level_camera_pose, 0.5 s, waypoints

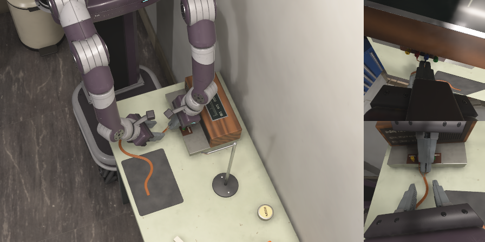R -36 1737 915, 57 73 37, 54 1 -84, 40. L 22 1738 937, -39 92 -2, 35 13 -93, 3. Camera 1782, 2 88 48, 100 -3 0
R491934479557573537554501416040 L506934484461592498535513407003

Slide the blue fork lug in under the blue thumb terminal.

L505934484461592498535513407000
